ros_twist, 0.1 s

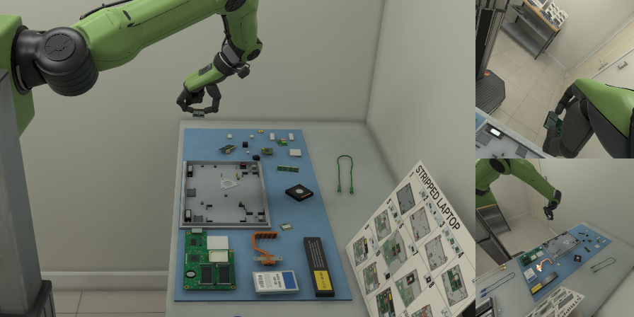R 447 -381 294, 10 4 -99, -5 100 4, 13, tips 18 27 107, 18 66 108, 6 44 65, -10 42 57. Base. Camera -981 -486 978, 87 0 -49, 2 -100 4

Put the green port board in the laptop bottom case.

twist: {linear: {x: 0.000, y: 0.000, z: 0.000}, angular: {x: 0.00, y: 0.00, z: 0.00}}
gripper: {position: 0.000}
thumb: {thumb_x: 0.000, thumb_y: 0.000, thumb_z: 0.000}
index: {index_x: 0.000, index_y: 0.000, index_z: 0.000}
middle: {middle_x: 0.000, middle_y: 0.000, middle_z: 0.000}
ring: {ring_x: 0.000, ring_y: 0.000, ring_z: 0.000}
cmd_vel: {linear: {x: -0.183, y: 0.000}, angular: {z: -0.03}}
